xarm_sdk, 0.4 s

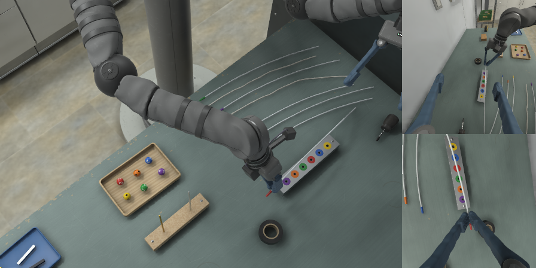R 728 -50 77, 26 26 -93, 93 20 31, 0. L 702 211 289, 43 -68 -60, -90 -35 -26, 124. Camera 1053 -427 1332, -39 20 -90, 47 88 -1
right.set_servo_cartesian([728.3, -49.7, 77.4, 161.6, -11.0, 105.7])
right.set_gripper_position(1)
left.set_servo_cartesian([701.6, 211.1, 289.5, -156.4, -49.4, -87.3])
left.set_gripper_position(850)

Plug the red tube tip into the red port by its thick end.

right.set_servo_cartesian([729.4, -48.0, 76.3, 160.9, -11.1, 105.7])
right.set_gripper_position(2)
